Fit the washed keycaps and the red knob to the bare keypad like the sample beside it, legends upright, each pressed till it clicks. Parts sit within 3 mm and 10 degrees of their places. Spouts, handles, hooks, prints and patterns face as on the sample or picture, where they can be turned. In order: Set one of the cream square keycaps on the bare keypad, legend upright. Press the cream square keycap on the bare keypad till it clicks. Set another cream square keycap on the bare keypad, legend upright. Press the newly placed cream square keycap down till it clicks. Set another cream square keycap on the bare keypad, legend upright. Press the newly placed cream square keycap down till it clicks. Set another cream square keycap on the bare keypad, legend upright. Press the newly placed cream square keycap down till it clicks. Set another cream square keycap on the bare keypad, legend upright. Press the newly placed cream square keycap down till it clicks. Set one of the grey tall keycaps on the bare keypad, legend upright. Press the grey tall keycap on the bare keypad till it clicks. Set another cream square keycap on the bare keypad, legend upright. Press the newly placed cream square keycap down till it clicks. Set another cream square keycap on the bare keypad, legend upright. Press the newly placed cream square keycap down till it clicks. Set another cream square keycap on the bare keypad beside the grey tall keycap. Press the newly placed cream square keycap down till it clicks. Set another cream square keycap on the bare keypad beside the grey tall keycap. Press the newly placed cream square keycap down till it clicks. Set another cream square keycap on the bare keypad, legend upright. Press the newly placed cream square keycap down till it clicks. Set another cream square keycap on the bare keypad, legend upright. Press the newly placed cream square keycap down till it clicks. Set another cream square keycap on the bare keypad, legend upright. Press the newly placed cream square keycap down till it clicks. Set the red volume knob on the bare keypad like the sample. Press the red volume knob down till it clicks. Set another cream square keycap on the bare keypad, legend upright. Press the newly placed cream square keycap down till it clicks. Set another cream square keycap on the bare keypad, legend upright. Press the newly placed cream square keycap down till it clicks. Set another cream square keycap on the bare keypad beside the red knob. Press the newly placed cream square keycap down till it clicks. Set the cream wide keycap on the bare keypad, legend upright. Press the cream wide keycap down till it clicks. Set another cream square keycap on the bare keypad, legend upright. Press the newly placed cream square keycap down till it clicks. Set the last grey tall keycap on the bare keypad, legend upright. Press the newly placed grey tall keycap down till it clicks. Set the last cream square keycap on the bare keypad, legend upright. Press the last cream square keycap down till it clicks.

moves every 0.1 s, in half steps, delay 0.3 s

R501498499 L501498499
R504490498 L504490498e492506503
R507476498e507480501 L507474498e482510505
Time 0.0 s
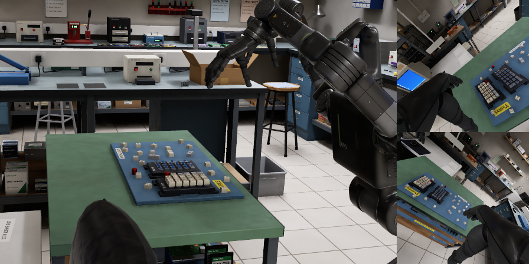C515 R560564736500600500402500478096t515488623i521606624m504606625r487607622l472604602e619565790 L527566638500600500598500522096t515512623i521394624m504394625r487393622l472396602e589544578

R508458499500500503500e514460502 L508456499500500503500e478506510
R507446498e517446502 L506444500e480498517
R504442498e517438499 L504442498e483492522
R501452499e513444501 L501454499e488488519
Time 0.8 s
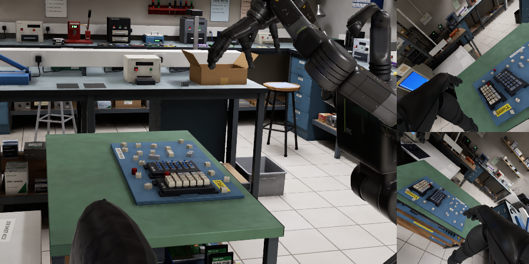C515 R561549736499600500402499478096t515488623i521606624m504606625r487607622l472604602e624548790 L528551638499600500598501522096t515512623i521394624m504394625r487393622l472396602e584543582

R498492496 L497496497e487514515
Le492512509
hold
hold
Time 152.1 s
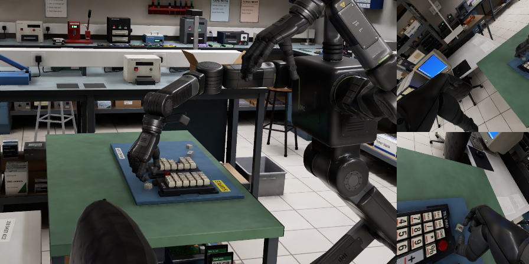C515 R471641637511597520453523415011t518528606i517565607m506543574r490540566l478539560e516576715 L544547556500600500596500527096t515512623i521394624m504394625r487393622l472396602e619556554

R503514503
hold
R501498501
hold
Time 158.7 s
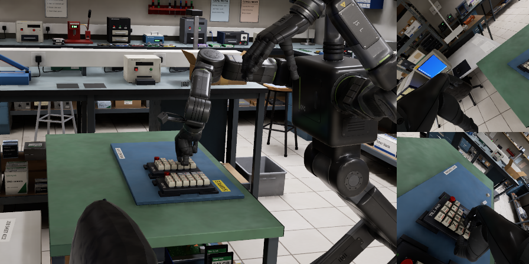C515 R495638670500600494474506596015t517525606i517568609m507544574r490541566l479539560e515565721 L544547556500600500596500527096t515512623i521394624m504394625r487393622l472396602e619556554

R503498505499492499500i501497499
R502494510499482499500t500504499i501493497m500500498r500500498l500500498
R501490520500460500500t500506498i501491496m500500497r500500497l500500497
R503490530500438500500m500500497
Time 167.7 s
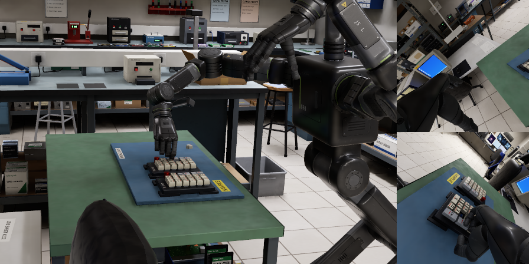C515 R484640689498600505526505404012t518526606i518564603m507543574r490540566l478539559e517569770 L545547556500600500596500527096t515512623i521394624m504394625r487393622l472396602e619556554

R521480570501484501500t501507498i501495499e523486552
R532486606497476500500t500499501i500500501m500500501r500500501l500500501e539498580
R542500628497470497500e549510589
R541506632494468498500e555514586
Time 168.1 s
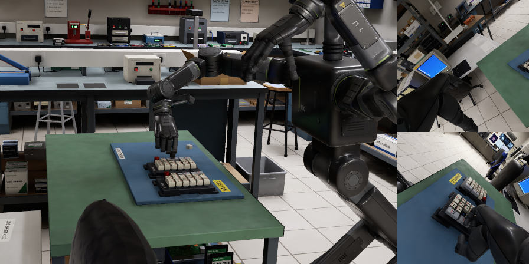C515 R485637696498600507531507405008t517531605i518564606m507543572r490540564l479539558e519568776 L544547556500600500596500527096t515512623i521394624m504394625r487393622l472396602e619556554

R541512632496466496500t500498500e556512576
R539514631496468496500e555512568
R537516621496470496500e553512558
R533518607498474496500e544510544
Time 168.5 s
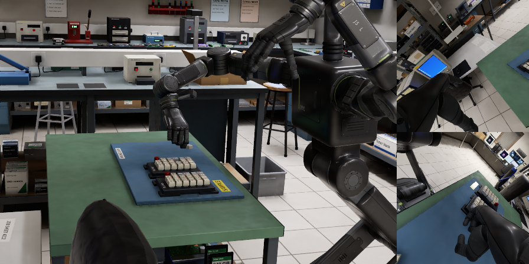C515 R494638725498600502553503416012t517528606i518566608m507543574r490540566l478539560e530570793 L544546556500600500596500527096t515512623i521394624m504394625r487393622l472396602e619556554

R523516577500480497500
R514518547500488497500
R507522519
R502524507500498500500
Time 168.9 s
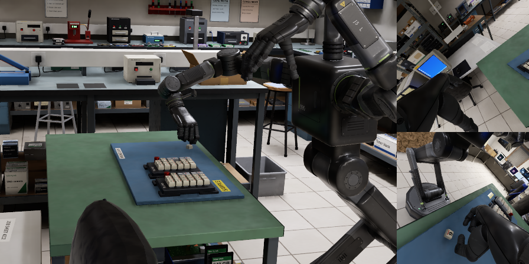C515 R500642744500600500566500425012t517528606i518566608m507543574r490540566l478539560e539572803 L544546556500600500596500527096t515512623i521394624m504394625r487393622l472396602e619556554

R501516501
R500506500
hold
hold
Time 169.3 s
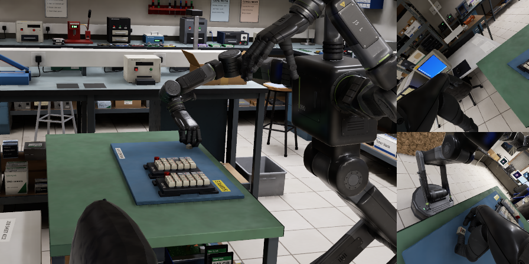C515 R500646746500600500568500426012t517528606i518566608m507543575r490540566l478539560e539573804 L544547556500600500596500527096t515512623i521394624m504394625r487393622l472396602e619556554

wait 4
R501500499
hold
hold
Ri500499499
Rt500505500i500495500
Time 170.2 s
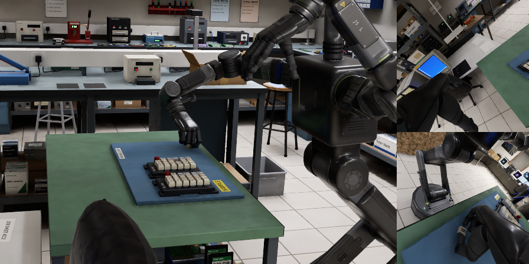C515 R500646745500600500568500426012t517528606i517566608m507543575r490540566l478539560e539573803 L544547556500600500596500527096t515512623i521394624m504394625r487393622l472396602e619556554

hold
Ri500495500
Ri501495500
Rt500499500i500499499
Rt500499499i500498498m500500499r500500499l501500499
Rt501502498i501496497m500500497r500500497l501500497
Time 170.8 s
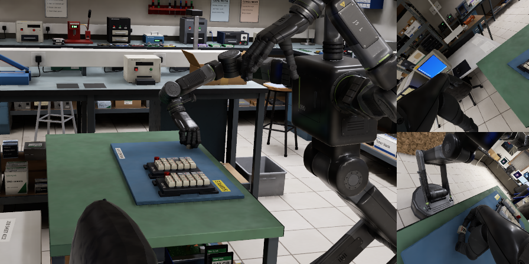C515 R500646745500600500568500426005t517532606i518561608m507543574r490540566l478539560e539573803 L544547556500600500596500527096t515512623i521394624m504394625r487393622l472396602e619556554

Rt501505498i501495498
R500496500m500500497r500500497
R501492496t500506498i501493498m500500497r500500497l501500498
R497484476500506500500m500500497l501500498
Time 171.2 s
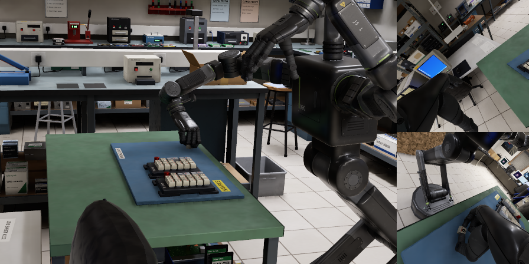C515 R500646745500600500568500426005t518532606i518560607m507543573r490540564l479539558e539573803 L544547556500600500596500527096t515512623i521394624m504394625r487393622l472396602e619556554

R493476448500512500500t500506497m500500497r500500497l500500498
R486470413500518500500m500500497r500500497l500500498e468486469
R483470383500524500500e455486455
R481472365500528500500m500500497r500501497l500501498e448488444
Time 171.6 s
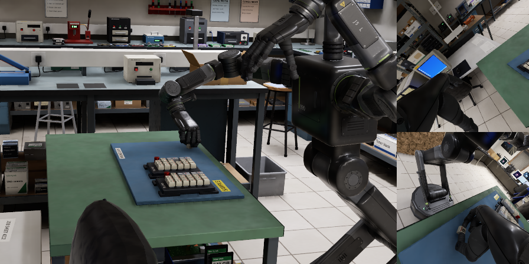C515 R500644742500600500566500424005t518532607i518560608m507543569r491540561l480539555e538573802 L544547556500600500596500527096t515512623i521394624m504394625r487393622l472396602e619556554

R480476362500528500500e446490434
R479476361499528501500i501493496m500500497l500501498e447486427
R479478364499530501500m500501498r499501499e450484421
R479482369499528501500e454486416
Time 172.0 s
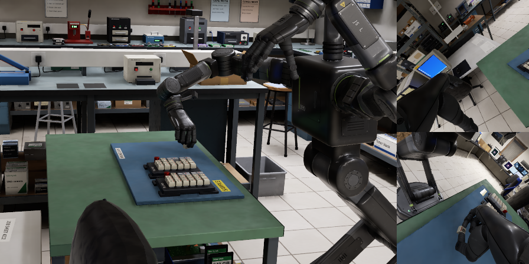C515 R496639718500600500552500415005t518532607i518560609m507544566r491541558l479540553e528570791 L544547556500600500596500527096t515512623i521394624m504394625r487393622l472396602e619556554

R483482378499526501500e461486417
R486494407497520500500m500501499r500501499l500501499e472492432
R492512445497514500500
R497518479
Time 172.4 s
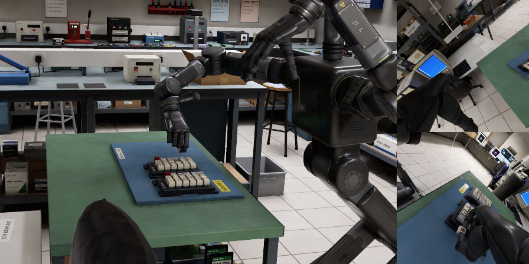C515 R492635691500600501534500406005t518532607i518560609m507544563r490542557l479541552e518567774 L544547556500600500596500527096t515512623i521394624m504394625r487393622l472396602e619556554

hold
hold
R500498503
hold
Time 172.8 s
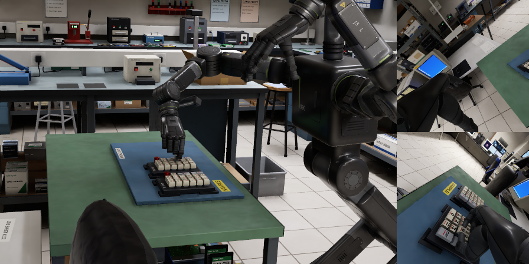C515 R491637680501600500526500404006t518532607i518560609m507545562r490542556l478542551e516567768 L544547556500600500596500527096t515512623i521394624m504394625r487393622l472396602e619556554

hold
hold
R502498504
R500498506
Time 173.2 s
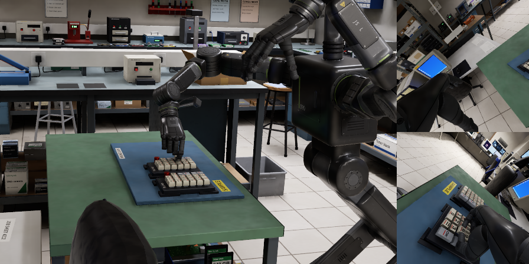C515 R491637680500600499526499404006t518532607i518560609m507545562r490542556l478542551e516568768 L544547556500600500596500527096t515512623i521394624m504394625r487393622l472396602e619556554

hold
hold
R501500501r500501500
R501506501501498501500t500503499i501497499
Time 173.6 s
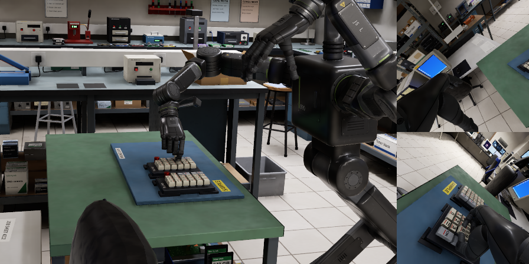C515 R490637680500600499527499404006t518532607i518560609m507545562r490542556l478542551e516568768 L544547556500600500596500527096t515512623i521394624m504394625r487393622l472396602e619556554

R501512501501496501500t500499500i500500501r500499500
Ri500501500r500499500
R501502501t500498500i499502500
Rt500497500i499503500
R502496504t500496500i499505500
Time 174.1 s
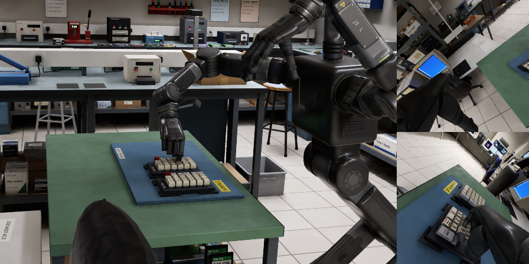C515 R490639680500600500528500404006t518531607i518560609m507545562r490542556l478542551e516569767 L544547556500600500596500527096t515512623i521394624m504394625r487393622l472396602e619556554

R498488509503500500500t500495500i499509500m500499505r500498502l500499501
R495480514504500501500t499498500m500499506r500499506l500498505
R490484526509500502500i500503500m500500506r500499505l500499504
R488496535510500504500m500500506l500500505
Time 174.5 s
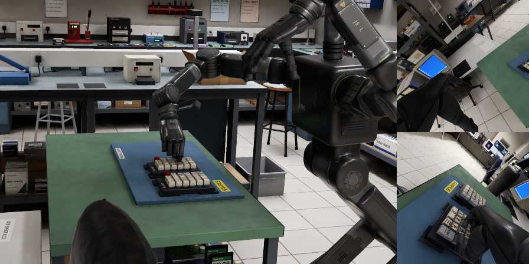C515 R490638680500600501528501404013t518527607i517565608m507545563r490541556l478541551e516568768 L544547556500600500596500527096t515512623i521394624m504394625r487393622l472396602e619556554

R490506526i500499500m500500505r500500502l501499504
R497510513504500501500m500499505r500500502l501499504
R500516503
R501522501r500500502
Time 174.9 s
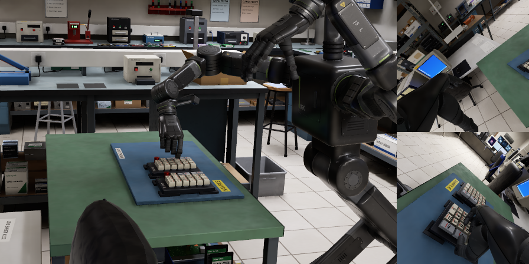C515 R488637685498600506528506404015t517526607i517568608m507544571r490540561l478540556e516566769 L544547556500600500596500527096t515512623i521394624m504394625r487393622l472396602e619556554

R503530503501500501500r500500502l500500501e495508490
R503536505
R502534507r500500502
R502530510i498505506
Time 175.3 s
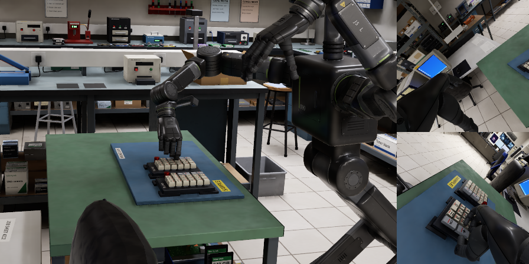C515 R488639685498600507528507404013t517526607i518566605m507543574r490540564l479539559e516567768 L545547556500600500596500527096t515512623i521394624m504394625r487393622l472396602e619556554

Ri498507508
Ri498508508
Ri497508509
R501512511t500494500i497516509
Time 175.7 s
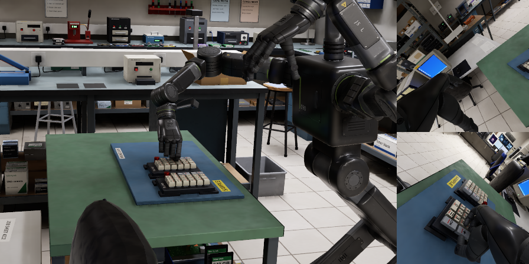C515 R488640685498600505528506404012t517527607i518563603m507543574r490540566l479539560e516568768 L545547556500600500596500527096t515512623i521394624m504394625r487393622l472396602e619556554

R500478516506502500500t498490500i496523508
R490456529506516500500i496524506
R476444551500538500500t499495500i497519502e526460552
R468446576497556500500i501498498e540458576
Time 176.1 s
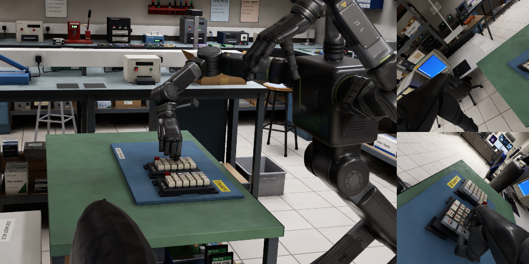C515 R488637687498600507526507404026t516520607i515579611m507543574r490540566l479539560e516567769 L544547556500600500596500527096t515512623i521394624m504394625r487393622l472396602e619556554

R463452593494564500500i502490497e549462583
R460460596494568500500t501500500i502489497
R457462593494568500500i501494498
R460466590496566502500
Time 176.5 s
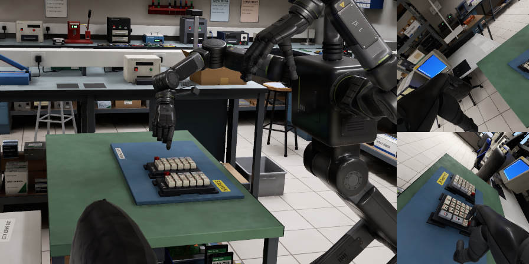C515 R482628699501600506493506400031t515517607i515583610m507543574r490540566l479539560e523559782 L544547556500600500596500527096t515512623i521394624m504394625r487393622l472396602e619556554

R464468583495560503500
R472474568497550503500
R480482547499534501500
R490490526500520500500
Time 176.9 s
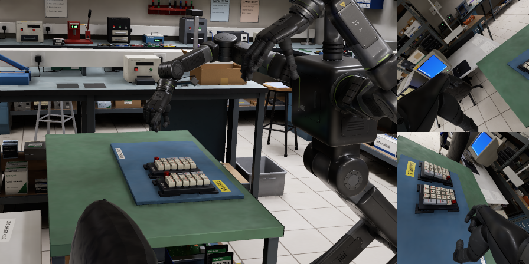C515 R473621718501600501450501414028t516517607i516577608m507543574r490540566l479539560e534556796 L544547556500600500596500527096t515512623i521394624m504394625r487393622l472396602e619556554

R496496510500508500500
hold
hold
hold
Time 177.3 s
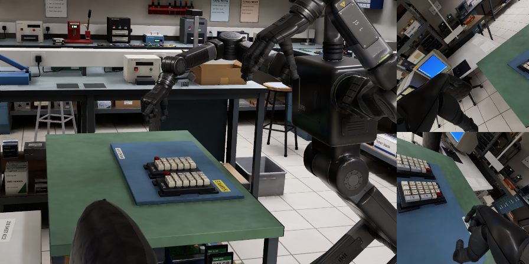C515 R470619724500600500435500424028t516517607i516577608m507543574r490540566l479539560e537555799 L544547556500600500596500527096t515512623i521394624m504394625r487393622l472396602e619556554

hold
hold
hold
hold
